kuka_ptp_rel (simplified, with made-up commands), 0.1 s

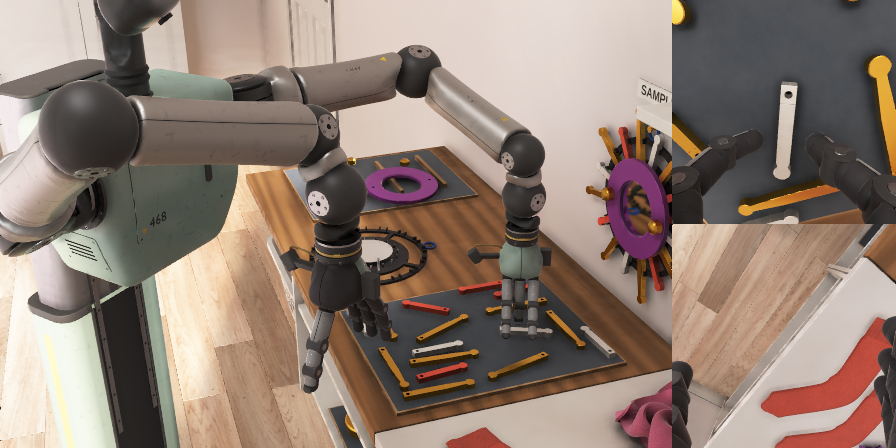R joints 126 20 -114 109 -69 29 87, 479 -74 269, 0 0 -100, 0 100 0, 126, tips 0 -75 145, 23 74 147, 0 74 147, -23 74 147. L joints 99 64 -118 89 -68 5 49, 512 460 59, 2 -3 -100, -41 91 -3, 28, tips 0 24 145, 23 -101 131, 0 -22 147, -23 -100 131. Torso joints 702. Base. Camera 1048 -889 939, -52 74 -43, 83 56 -4

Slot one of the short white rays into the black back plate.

L: PTP_REL {A1 -0.18, A2 -0.16, A3 -0.02, A4 -0.35, A5 0.17, A6 0.08, A7 -0.15}
L: GRIP(26.2)
L: SET_thumb({thumb_x 0.0, thumb_y -2.8, thumb_z 0.1})
L: SET_index({index_x 0.0, index_y 1.0, index_z 1.0})
L: SET_middle({middle_x 0.0, middle_y 2.1, middle_z 0.3})
L: SET_ring({ring_x 0.0, ring_y 1.0, ring_z 1.0})
